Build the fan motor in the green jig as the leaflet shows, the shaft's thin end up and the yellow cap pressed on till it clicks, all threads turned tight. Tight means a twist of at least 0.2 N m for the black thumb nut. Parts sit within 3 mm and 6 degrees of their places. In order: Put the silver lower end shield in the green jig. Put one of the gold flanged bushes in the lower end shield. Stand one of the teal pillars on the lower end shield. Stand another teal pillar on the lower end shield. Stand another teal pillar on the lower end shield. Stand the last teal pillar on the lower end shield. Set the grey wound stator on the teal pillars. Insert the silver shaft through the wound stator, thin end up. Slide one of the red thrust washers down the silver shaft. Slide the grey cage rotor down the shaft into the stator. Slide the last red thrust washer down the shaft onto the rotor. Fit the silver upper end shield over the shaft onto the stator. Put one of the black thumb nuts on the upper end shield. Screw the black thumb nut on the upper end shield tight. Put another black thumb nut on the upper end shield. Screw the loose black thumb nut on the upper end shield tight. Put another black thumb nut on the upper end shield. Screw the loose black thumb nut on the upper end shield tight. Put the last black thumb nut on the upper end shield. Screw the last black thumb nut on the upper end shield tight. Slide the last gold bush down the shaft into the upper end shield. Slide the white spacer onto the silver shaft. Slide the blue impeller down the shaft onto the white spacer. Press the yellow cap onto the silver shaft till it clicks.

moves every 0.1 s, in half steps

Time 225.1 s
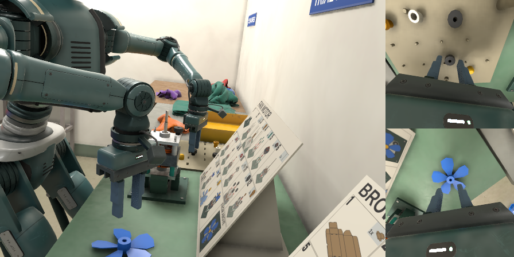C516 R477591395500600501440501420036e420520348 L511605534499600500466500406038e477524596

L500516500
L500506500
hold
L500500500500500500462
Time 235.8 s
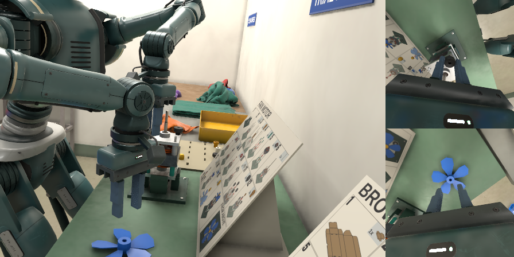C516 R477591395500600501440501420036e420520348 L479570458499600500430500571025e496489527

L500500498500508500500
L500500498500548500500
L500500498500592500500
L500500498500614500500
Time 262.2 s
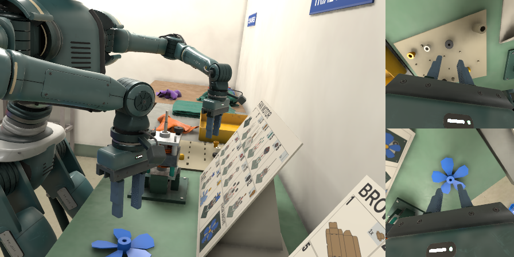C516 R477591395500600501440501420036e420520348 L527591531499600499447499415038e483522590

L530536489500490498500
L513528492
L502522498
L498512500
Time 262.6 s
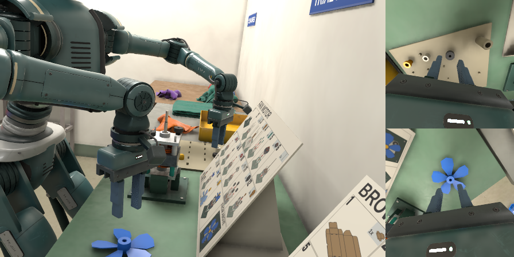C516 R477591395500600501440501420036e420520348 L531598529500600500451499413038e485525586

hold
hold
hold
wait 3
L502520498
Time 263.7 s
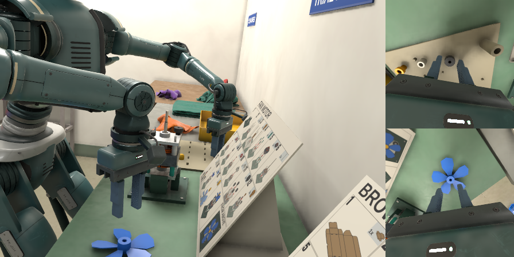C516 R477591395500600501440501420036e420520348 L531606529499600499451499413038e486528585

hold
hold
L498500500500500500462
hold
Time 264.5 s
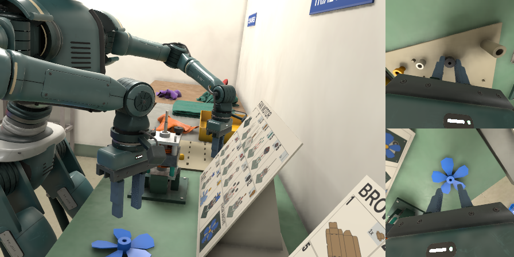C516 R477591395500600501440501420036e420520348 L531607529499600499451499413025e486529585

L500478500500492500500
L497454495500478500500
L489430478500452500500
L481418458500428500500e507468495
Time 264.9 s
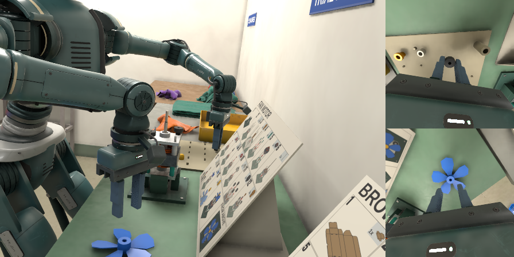C516 R477591395500600501440501420036e420520348 L529596526500600499474499403025e486526586

L471416441500414500500e515466484
L465424429500410502500e520472475
L460434422500408502500e526476464
L459438416500408502500e528474456
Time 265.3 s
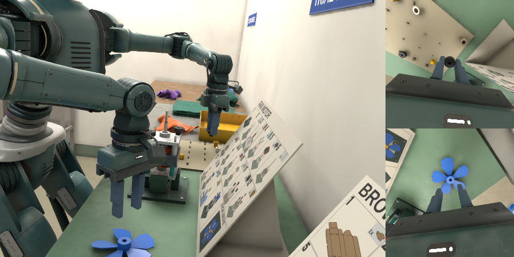C516 R477591395500600501440501420036e420520348 L522580511499600500539500408025e490519581

L458442414500408500500e531476446
L458448412500408500500e530474442
L458452410498408500500
L456454410498408502500
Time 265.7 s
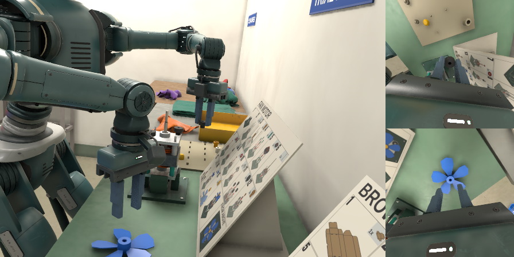C516 R477591395500600501440501420036e420520348 L513569492500600500588500452025e496514568

L454454409498408502500
L454460409500408500500
L455464407500408500500
L455466405500410500500e509464410
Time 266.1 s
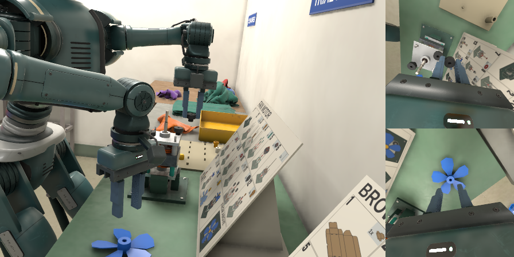C516 R477591395500600501440501420036e420520348 L503561473499600500599501516025e501508551

L458472412498416502500
L462480423498426500500
L473494445500444500500
L482506465500462500500
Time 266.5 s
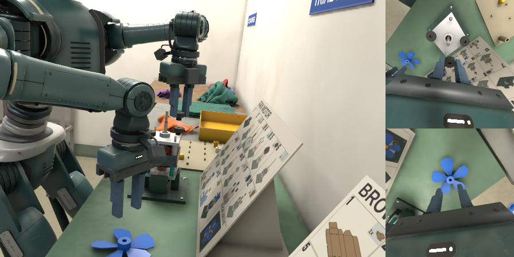C516 R477591395500600501440501420036e420520348 L496558458499600500580500560025e501503535

L493516483498480500500
L497522493
L500516500
hold
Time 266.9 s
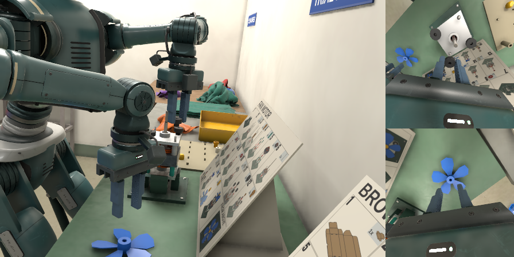C516 R477591395500600501440501420036e420520348 L495561457500600499576501565025e501504532

hold
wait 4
L500514500502500502500
L500528498
L500532498
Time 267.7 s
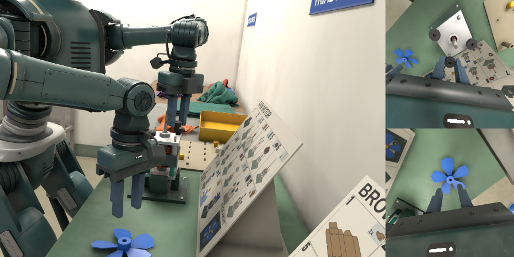C516 R477591395500600501440501420036e420520348 L495564457499600500576501565025e501506532

L500526500
L500522500
L500518500
L500510500
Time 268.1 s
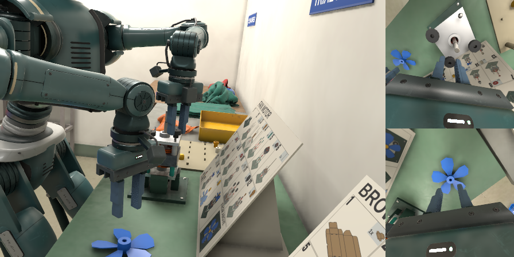C516 R477591395500600501440501420036e420520348 L495569457499600500576501565025e502508532

hold
L500500500
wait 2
L500504500
L500508500502506500500
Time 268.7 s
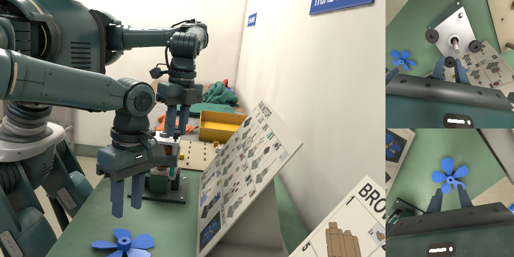C516 R477591395500600501440501420036e420520348 L495569457499600500576501565025e502508532

L500506500502546500500
L500502500500588500500
L500502500500610500500
L500502500500612500500
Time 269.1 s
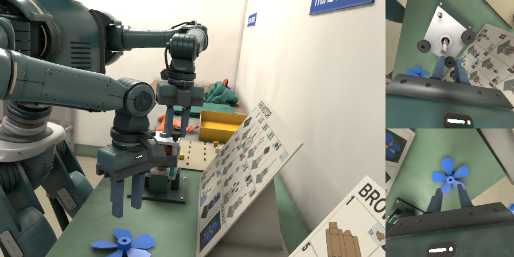C516 R477591395500600501440501420036e420520348 L495570457499600501596501527025e502510531

L500502500500614502500
L500502500500614502500
L500502500500614502500
L500502500500614502500
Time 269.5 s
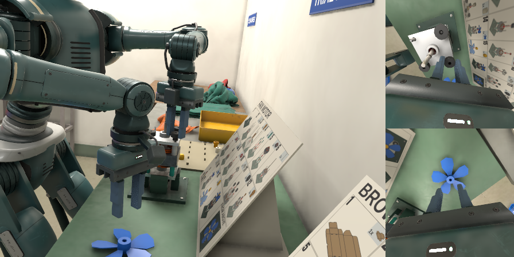C516 R477591395500600501440501420036e420520348 L495570457499600501585501447025e502512531

L500502500500614502500
L500502502500614502500
L500502502502614502500
L500502502502614500500
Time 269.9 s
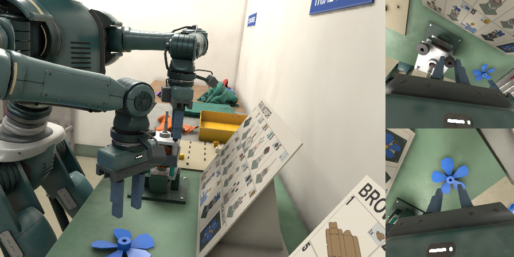C516 R477591395500600501440501420036e420520348 L495570457499600501508501400025e502513531

L500502502502614500500
L500502500502614500500
L500502502502614500500
L500502502502614500500
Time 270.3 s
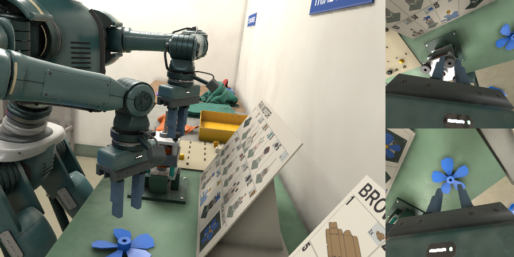C516 R477591395500600501440501420036e420520348 L495570457500600500439500421025e502515531

L500502502502616500500
L500502502502606500500
L500502502502568500500
hold
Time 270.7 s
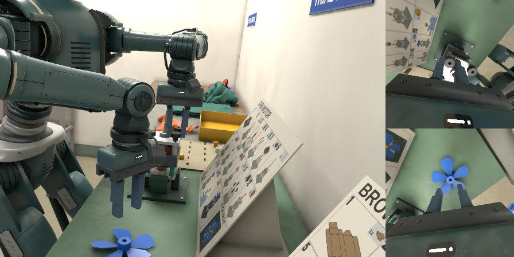C516 R477591395500600501440501420036e420520348 L495570456500600500401500489025e502515532

hold
hold
L500502500500500500510
L500500500500492500500
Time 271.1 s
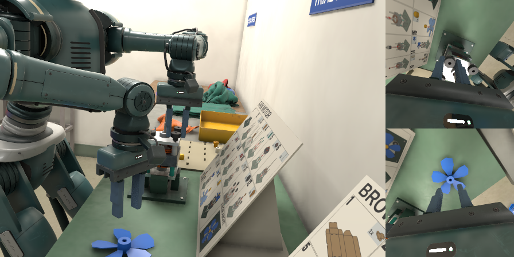C516 R477591395500600501440501420036e420520348 L495570457500600500400500491031e502515532

L500500500500450500500
L500500500502408500500e500492500
L500500500502386500500
L500500500500382500500
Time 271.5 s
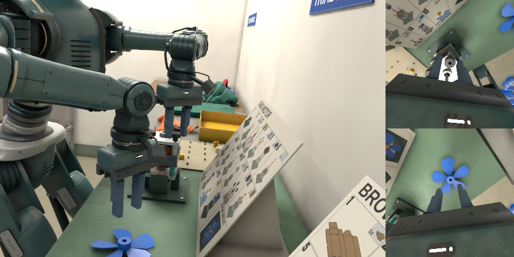C516 R477591395500600501440501420036e420519348 L495570457499600501427500432035e502514531

L500500500500380500500
L500498500500380498500
L500500500500380498500e498486498
L500500500500382500500
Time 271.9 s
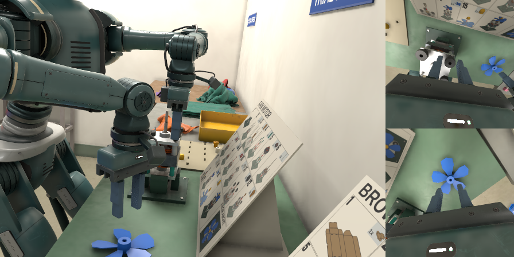C516 R477591395500600501440501420036e420520348 L495570457499600501495501400035e502513531

L500498500500382500500
L502498498500380498500
L500500500500380498500
L500500500500382500500
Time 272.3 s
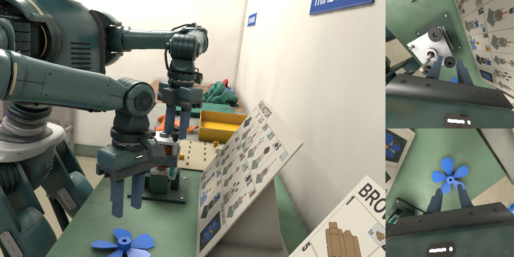C516 R477591395500600501440501420036e420520348 L495570457499600501573502432035e502511531

L500500500498382500500
L500500500500382500500
L500500500500382500500
L500502500500380498500
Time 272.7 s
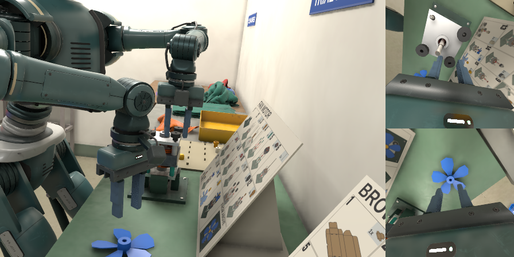C516 R477591395500600501440501420036e420520348 L495570457498600500597501523035e502510531

L500500500500380498500
L500500500500380500500
L500500500500382500500
L500500500500382500500e498484498
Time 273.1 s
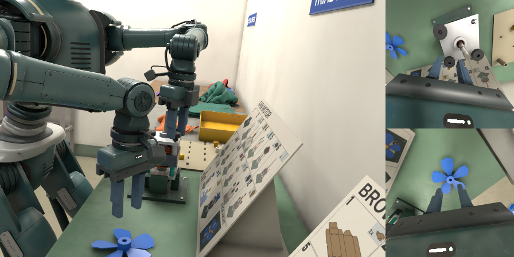C516 R477591395500600501440501420036e420520348 L495570457499600500545500589035e502509532

L500500500500382500500
L500500500500380500500
L500500500500380500500
L500500500500382500500
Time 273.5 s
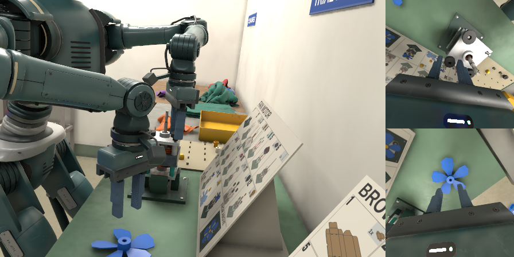C516 R477591395500600501440501420036e420520348 L495570457499600500460500592035e501506531

L500500500500382500500
L500500500502388500465
L500500500502428500500
hold
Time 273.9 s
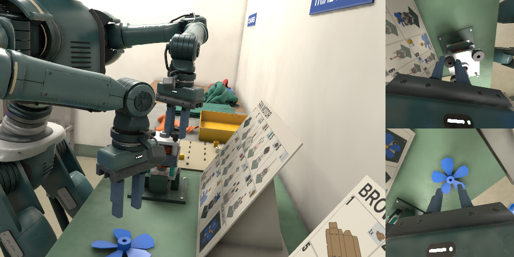C516 R477591395500600501440501420036e420520348 L495570457499600501413499550025e501504531

hold
L500500500500508500500
L500500500500548500500
L500500500500592500500
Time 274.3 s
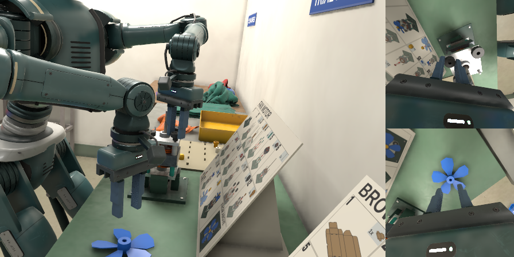C516 R477591395500600501440501420036e420520348 L495570457499600501427499569025e501504531

L500500500500614500500
L500500500500620500500
L500500500500620500500
L500500500500618502500
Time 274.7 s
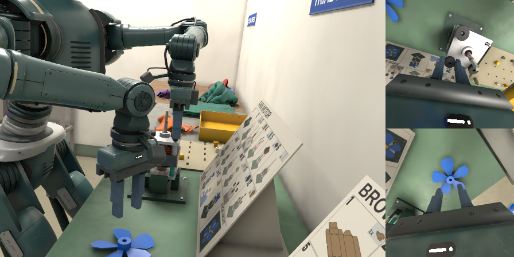C516 R477591395500600501440501420036e420520348 L495570457500600501495499600025e501507531

L500500500500620502500
L500500500500620502500
L500500500500620500500
L500500500500620500500
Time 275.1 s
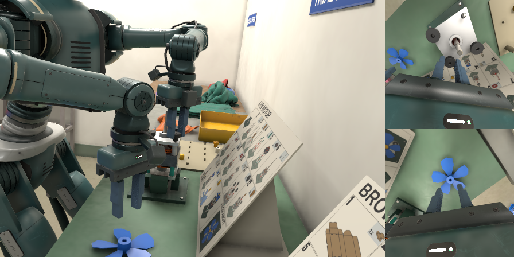C516 R477591395500600501440501420036e420520348 L495570456499600501580500560025e502509531

L500500500500620502500
L500500502500618502500
L500500502500618502500
L500500502500620502500
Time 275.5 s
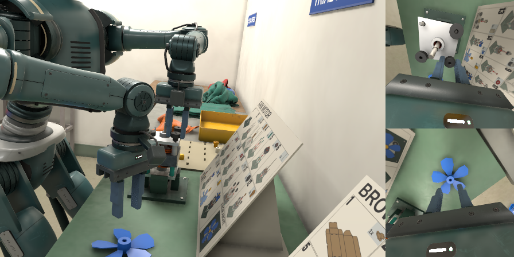C516 R477591395500600501440501420036e420520348 L495570456499600501597501477025e502511531

L500500502500620502500
L500500502500620502500
L500500502502620502500
L502500502502620500500
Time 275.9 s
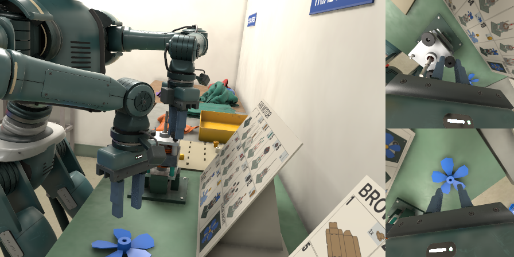C516 R477591395500600501440501420036e420520348 L495570456499600500544501410025e502513531

L502500500502620500500
L502500500502620500500
L502500500500618500500
L502500500500618500500
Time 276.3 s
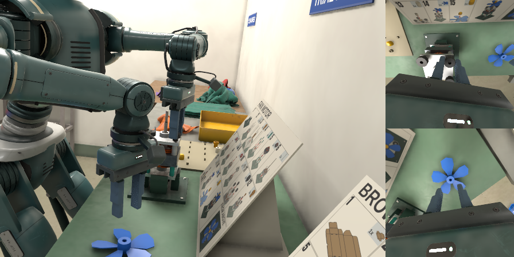C516 R477591395500600501440501420036e420520348 L495571457499600500460500409025e502514532

L502500500502620500500
L502500500502620500500
L502500500500620500500
L502500500500610500500
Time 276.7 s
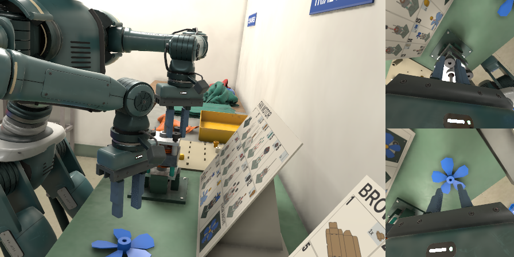C516 R477591395500600501440501420036e420520348 L495571457499600500407500462025e502515532

L500500500500570500500
L500500500500528500500
hold
hold
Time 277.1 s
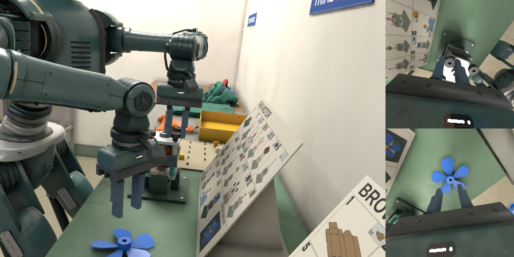C516 R477591395500600501440501420036e420520348 L495571457500600500400500493025e502516532

L500500500500500500510
hold
hold
hold
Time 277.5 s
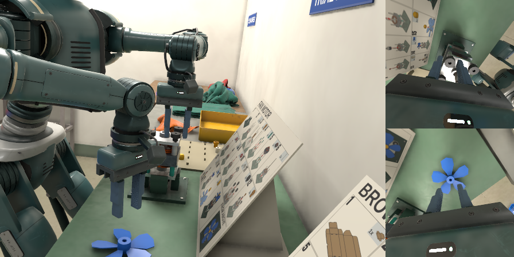C516 R477591395500600501440501420036e420520348 L495571457500600500400500493035e502516532

L500500500500492500500
L500500500500450500500
L500500500500406500500e499490496
L500500500500386500500
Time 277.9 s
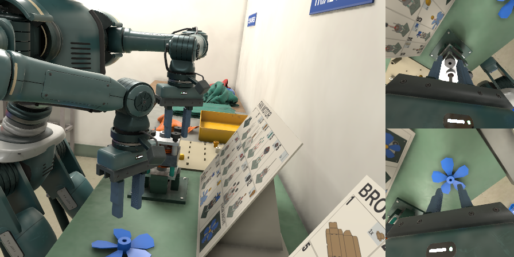C516 R477591395500600501440501420036e420520348 L495571457499600501413500450035e502515531

L500500500500382500500
L500498500500382500500
L500500500500380500500
L500500500500380500500
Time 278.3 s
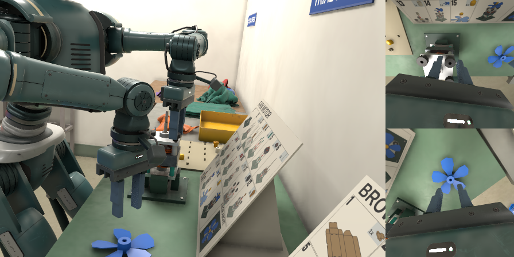C516 R477591395500600501440501420036e420521348 L495570457499600501483501401035e502514531

L500500500500380500500
L500500500500380500500
L500500500500380498500
L500500500500382498500
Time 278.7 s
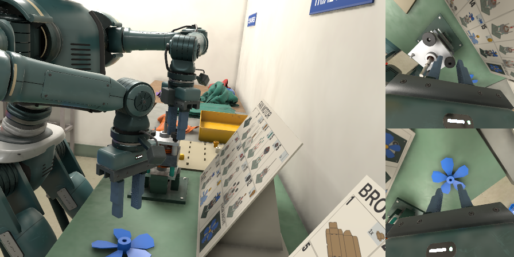C516 R477591395500600501440501420036e420521348 L495571457499600501565501424035e502513531

L500500500500382500500
L500500500500380500500
L500500500500380500500
L500500498500380500500e500486502
